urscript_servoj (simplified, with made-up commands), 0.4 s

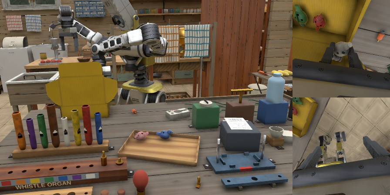R joints 145 50 -113 111 -52 97 -123, 345 -209 315, 0 0 -100, 0 -100 0, 110. L joints 111 27 -111 111 -91 84 -57, 430 115 130, 23 21 -95, -66 75 1, 35. Torso joints 378. Base. Camera 1270 1005 469, -77 -56 -30, -58 81 -2
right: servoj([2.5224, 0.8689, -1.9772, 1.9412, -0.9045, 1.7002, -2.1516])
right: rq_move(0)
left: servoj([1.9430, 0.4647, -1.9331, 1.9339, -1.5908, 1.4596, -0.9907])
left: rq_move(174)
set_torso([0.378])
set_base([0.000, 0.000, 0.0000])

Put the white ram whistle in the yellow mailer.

left: servoj([1.9107, 0.4069, -1.9371, 1.8478, -1.6137, 1.4452, -0.9990])
left: rq_move(186)
set_base([0.000, 0.000, 0.0002])
